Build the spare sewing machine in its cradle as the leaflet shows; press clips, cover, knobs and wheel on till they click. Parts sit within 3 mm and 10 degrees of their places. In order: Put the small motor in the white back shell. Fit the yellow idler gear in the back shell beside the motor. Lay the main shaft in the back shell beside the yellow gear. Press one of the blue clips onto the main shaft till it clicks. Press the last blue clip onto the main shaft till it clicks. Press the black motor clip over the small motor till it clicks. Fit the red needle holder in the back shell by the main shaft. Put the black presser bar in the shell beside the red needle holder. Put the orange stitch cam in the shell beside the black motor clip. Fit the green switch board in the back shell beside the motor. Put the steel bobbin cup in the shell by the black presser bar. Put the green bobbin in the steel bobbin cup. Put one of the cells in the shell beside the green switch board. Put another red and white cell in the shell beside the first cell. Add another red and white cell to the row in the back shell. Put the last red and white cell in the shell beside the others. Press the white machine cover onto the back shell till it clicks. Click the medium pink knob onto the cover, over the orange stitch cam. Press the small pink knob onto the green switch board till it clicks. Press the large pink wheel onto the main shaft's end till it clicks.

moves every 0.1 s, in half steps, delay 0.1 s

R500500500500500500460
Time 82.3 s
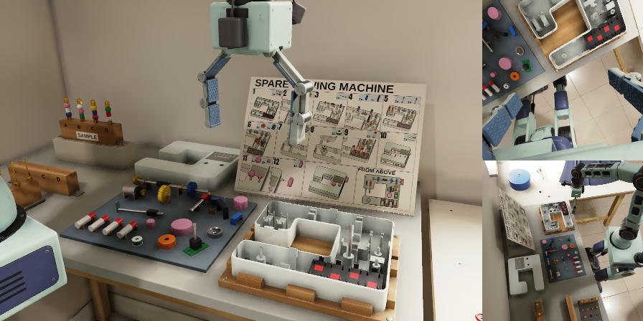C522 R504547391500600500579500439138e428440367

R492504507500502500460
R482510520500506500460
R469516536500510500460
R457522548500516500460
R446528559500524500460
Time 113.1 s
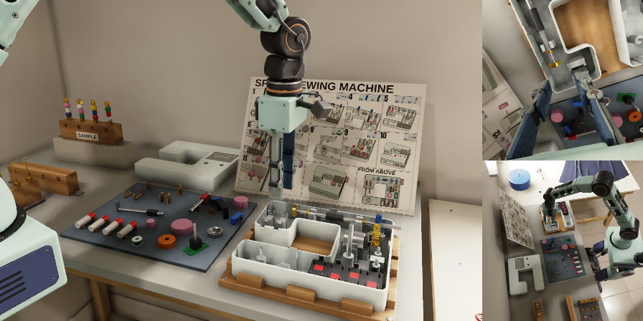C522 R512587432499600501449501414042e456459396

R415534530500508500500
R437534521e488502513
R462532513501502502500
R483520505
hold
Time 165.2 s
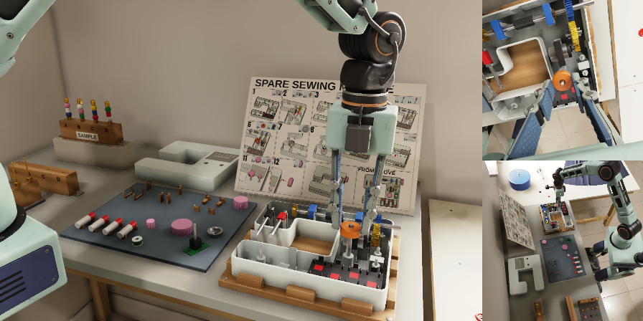C522 R544588391498600498592501462032e477467365

R500540500
R500530500
R500520500
R498514501
hold
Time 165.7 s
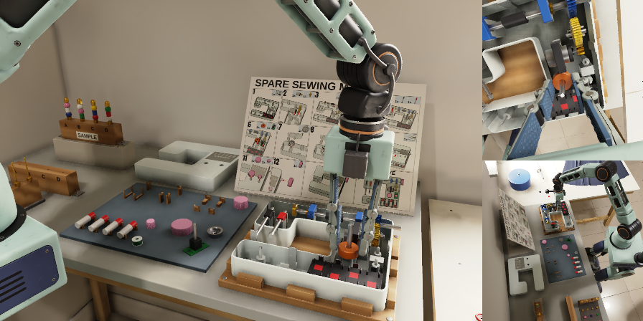C522 R544594391498600499592501462032e480470366

hold
hold
R500502500500500500510
R500502500500500500507
hold
hold
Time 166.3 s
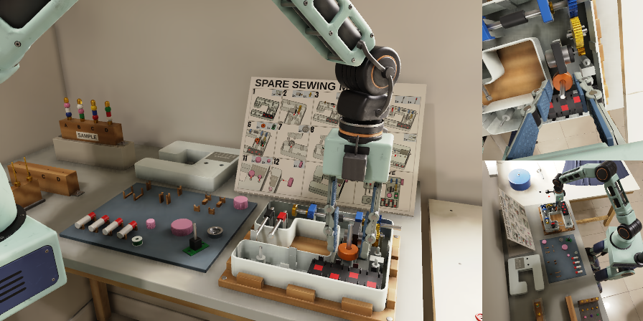C522 R544594391498600499592501462039e480470366

R500498500
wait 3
R500484500
R500464500
R501444502
R499432503
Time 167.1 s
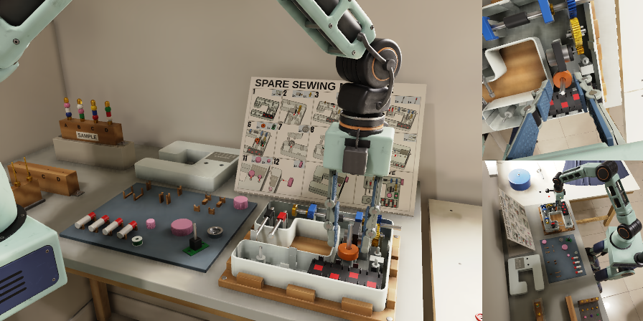C522 R544589391498600499592501462039e477467366

R481426508500504500500
R460432514500508500500
R434464523498512501500
R415498530499514503489
R409516531501516502500
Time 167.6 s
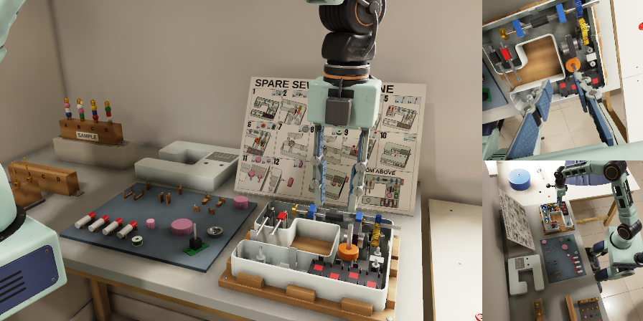C522 R533574395498600498590501456039e464456367

R409520531500516500500
R407522532500518500500
R407524532501518502500
R407524532501518502500
R411522532501516502500
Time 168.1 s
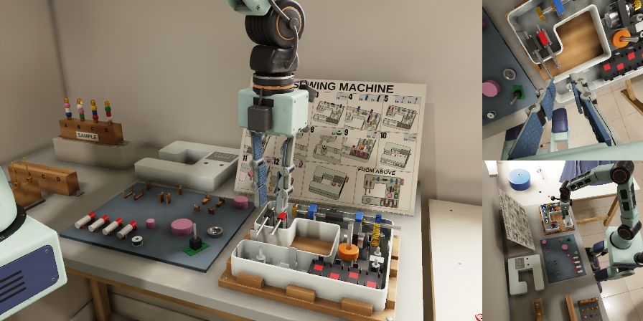C522 R507580404498600499581501441028e452449372

R409522531501516502500
R410526528502516499500
R416532526502512499500
R425536522501508502500
R449538512501506502500
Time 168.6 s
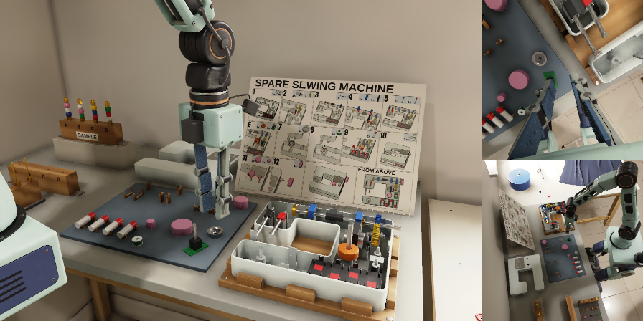C522 R483588412499600499572500431028e445447377

R470536501
R487522499
hold
hold
hold
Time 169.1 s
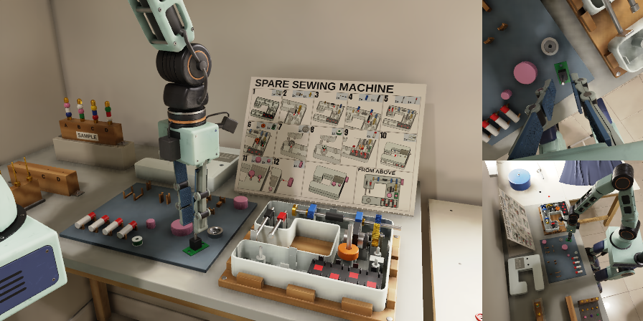C522 R477594413498600500571501429028e447448380

R500516500e518510501
R498534501
R500538500
R500530500
R498520501
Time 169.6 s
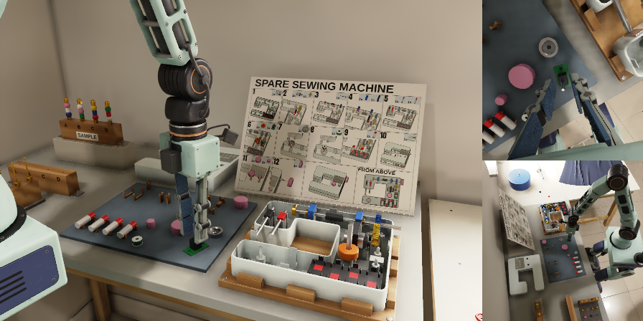C522 R477601413498600500571501429028e453452383

R500512500
R500506500
R500502500
hold
R500500500501502502481
hold
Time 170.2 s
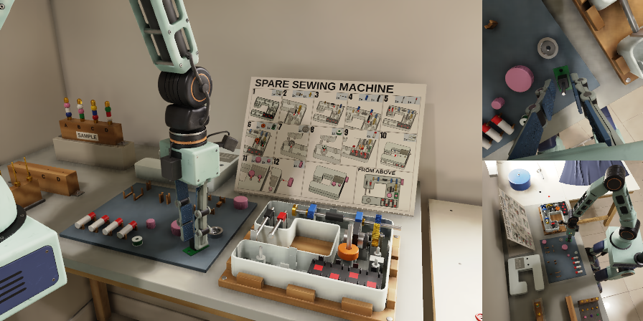C522 R477603413498600500571501429028e454453384

R500500500500500500500
hold
hold
hold
hold
